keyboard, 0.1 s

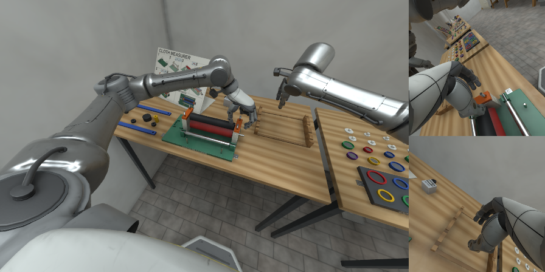R 338 359 542, 0 100 0, 35 0 94, 50, tips 13 18 134, 25 84 135, 6 84 135, -11 84 131. L 147 401 442, 0 100 0, -95 0 30, 45, tips 13 -17 134, 26 -79 135, 7 -78 135, -11 -44 71. Base. Camera 542, 0 73 68, 100 0 0

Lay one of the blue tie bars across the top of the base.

R> x1 L> r7 x5 thumb 1 -1 0
